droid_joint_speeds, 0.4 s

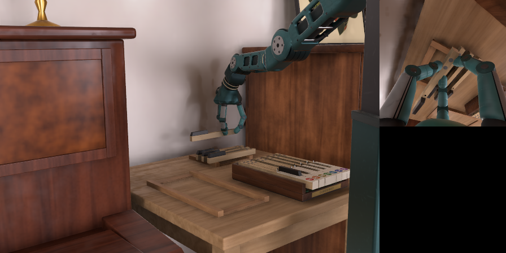R joints -21 52 33 10 -46 164, 652 232 91, 0 0 -100, -85 -53 0, 27, tips 0 -9 153, 25 14 152, -25 14 152. Torso joints 728. Base. Camera -845 481 371, 98 -7 -17, -8 -100 -2

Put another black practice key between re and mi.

[0.00, 0.01, -0.02, 0.00, 0.01, 0.00, 0.91, 0.000, 0.000, 0.000, 0.000, 0.000, 0.000, 0.000, 0.000, 0.000, 0.005, 0.000, 0.000, 0.000]
